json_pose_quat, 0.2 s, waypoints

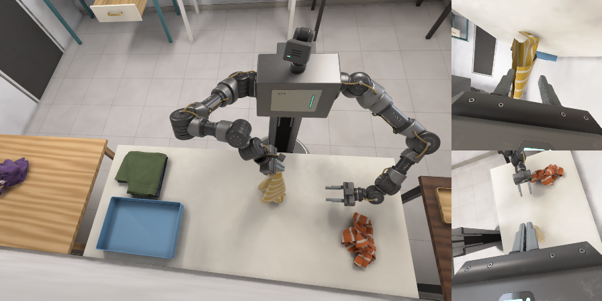R 470 -55 1258, 1 58 -82, 100 -3 -1, 2. L 474 205 942, -2 -97 -25, 100 -2 0, 51. Base. Camera 864 -123 2270, -41 -16 -90, -11 99 -12
{"right": {"position": [0.470, -0.055, 1.258], "rotation": [0.214, -0.683, -0.664, -0.214], "gripper": 0.002}, "left": {"position": [0.474, 0.205, 0.942], "rotation": [0.427, 0.566, 0.554, -0.436], "gripper": 0.051}, "base": [0.000, 0.000, 0.000]}

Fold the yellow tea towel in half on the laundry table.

{"right": {"position": [0.469, -0.054, 1.259], "rotation": [0.213, -0.683, -0.665, -0.215], "gripper": 0.003}, "left": {"position": [0.473, 0.205, 0.942], "rotation": [0.428, 0.567, 0.553, -0.435]}, "base": [-0.032, 0.000, 0.000]}
